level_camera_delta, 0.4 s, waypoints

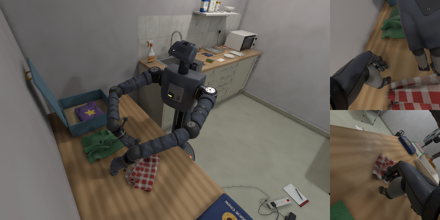R -127 841 626, 9 100 -3, 93 -9 -35, 23, tips 15 28 124, 21 66 126, 4 66 125, -12 66 122, -28 68 109. L -178 840 486, 6 100 -1, 99 -6 -15, 23, tips 15 -28 124, 21 -66 125, 4 -66 125, -12 -66 121, -28 -68 109. Base. Camera 1690, 5 62 78, 100 -9 0

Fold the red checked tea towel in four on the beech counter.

R569449477504500511500t500500500i500500500m500500500r500501500l499499501 L578450474501500507499t500501500i500500500m500500500r500500500l500500500 B500500500
